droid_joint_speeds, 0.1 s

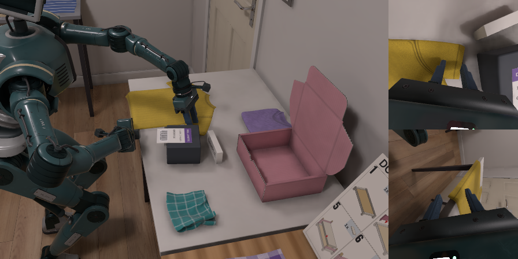R joints 87 79 -119 130 -50 20 -168, 335 -140 1, 20 83 -51, 1 52 85, 56. L joints 90 -17 -96 42 89 -69 25, 559 -170 30, 24 -19 -95, -58 -81 2, 36. Torso joints 253. Base. Camera 294 -1206 830, 20 76 -61, 97 -23 3

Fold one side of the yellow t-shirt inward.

[-0.58, -0.01, 0.70, 0.00, -0.38, 0.09, 0.41, 0.49, -0.01, -0.05, 0.01, -0.12, 0.02, -0.01, -0.08, 0.67, -0.014, 0.000, 0.000, 0.00]
